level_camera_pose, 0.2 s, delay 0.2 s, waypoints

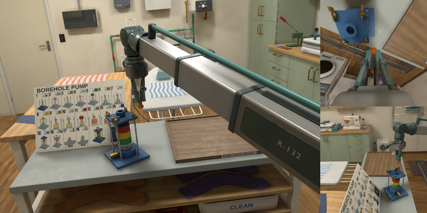R -102 324 989, 1 100 0, 84 0 54, 11. Camera 581, -3 35 94, 100 8 0
R474581497501600500584500554011

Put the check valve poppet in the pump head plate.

R454581500500600500584500554007
